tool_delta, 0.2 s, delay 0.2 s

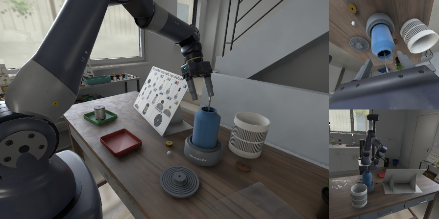R 148 192 582, 26 88 -40, 83 0 56, 74. Base. Camera 438, 1 40 92, 100 -3 0

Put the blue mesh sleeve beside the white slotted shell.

R487500543 B500500500
